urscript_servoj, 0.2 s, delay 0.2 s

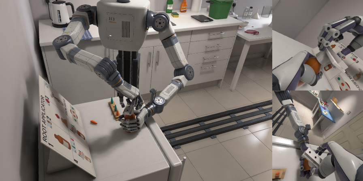R joints 78 1 -79 61 98 -65 -42, 561 156 1002, 0 0 -100, -10 100 0, 48, tips 15 15 124, 23 78 125, 6 78 125, -10 40 66, -22 39 60. L joints 9 33 -28 93 131 -11 -13, 576 116 921, 28 -96 -8, -96 -28 -3, 2, tips 16 -31 122, 22 -56 123, 5 -41 116, -13 -50 120, -28 -64 108. Torso joints 745. Base. Camera 1333 311 1638, -81 -14 -57, -19 98 3
servoj([1.3689, 0.0103, -1.3778, 1.0623, 1.7131, -1.1300, -0.7257]) # right
rq_move(126) # right
set_thumb([0.015, 0.015, 0.124]) # right
set_index([0.023, 0.078, 0.125]) # right
set_middle([0.006, 0.078, 0.125]) # right
set_ring([-0.010, 0.040, 0.066]) # right
set_little([-0.022, 0.039, 0.060]) # right
servoj([0.1489, 0.5732, -0.4932, 1.6268, 2.2843, -0.1986, -0.2229]) # left
rq_move(249) # left
set_thumb([0.016, -0.031, 0.122]) # left
set_index([0.022, -0.056, 0.123]) # left
set_middle([0.005, -0.041, 0.116]) # left
set_ring([-0.013, -0.050, 0.120]) # left
set_little([-0.028, -0.064, 0.108]) # left
set_torso([0.745])
set_base([0.000, 0.000, 0.0000])

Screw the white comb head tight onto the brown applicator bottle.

servoj([1.3683, 0.0048, -1.3763, 1.0483, 1.7151, -1.1322, -0.7346]) # right
rq_move(132) # right
set_thumb([0.015, 0.017, 0.124]) # right
set_index([0.023, 0.076, 0.125]) # right
set_middle([0.006, 0.076, 0.125]) # right
set_little([-0.021, 0.039, 0.060]) # right
servoj([0.1460, 0.5660, -0.4900, 1.6170, 2.2854, -0.2049, -0.2262]) # left
rq_move(255) # left
set_thumb([0.016, -0.062, 0.110]) # left
set_index([0.021, -0.044, 0.120]) # left
set_middle([0.005, -0.040, 0.116]) # left
set_ring([-0.012, -0.048, 0.120]) # left
set_little([-0.029, -0.061, 0.108]) # left
set_base([0.000, 0.000, 0.0001])
